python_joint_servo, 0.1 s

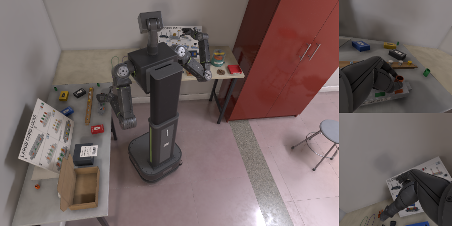R joints -29 34 72 128 90 -64 54, 346 -461 366, 66 68 -32, 72 -70 1, 81, tips 13 -10 103, 18 89 104, 3 90 105, -11 90 102, -24 88 86. L joints -43 13 1 127 -36 -35 121, 346 286 39, 74 -30 -60, -37 -93 0, 3, tips 13 -27 104, 13 -47 105, 5 -38 53, -9 -36 47, -18 -35 43. Torso joints 795. Base. Camera -923 597 1309, 50 -40 -77, -56 -82 6
right.servo_j([-0.512, 0.595, 1.249, 2.227, 1.579, -1.115, 0.950])
right.gripper.move(0.081)
right.move_thumb(0.013, -0.010, 0.103)
right.move_index(0.018, 0.089, 0.104)
right.move_middle(0.003, 0.090, 0.105)
right.move_ring(-0.011, 0.090, 0.102)
right.move_little(-0.024, 0.088, 0.086)
left.servo_j([-0.746, 0.227, 0.026, 2.215, -0.621, -0.610, 2.106])
left.gripper.move(0.003)
left.move_thumb(0.013, -0.027, 0.104)
left.move_index(0.013, -0.047, 0.105)
left.move_middle(0.005, -0.038, 0.053)
left.move_ring(-0.009, -0.036, 0.047)
left.move_little(-0.018, -0.035, 0.043)
torso.move(0.795)
base.move(0.000, 0.000, 0.000)

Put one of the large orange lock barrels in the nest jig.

right.servo_j([-0.512, 0.595, 1.250, 2.228, 1.580, -1.116, 0.950])
left.servo_j([-0.737, 0.253, 0.005, 2.230, -0.591, -0.688, 2.059])
left.gripper.move(0.000)
left.move_thumb(0.014, -0.035, 0.102)
left.move_index(0.014, -0.040, 0.103)
left.move_middle(0.005, -0.038, 0.054)
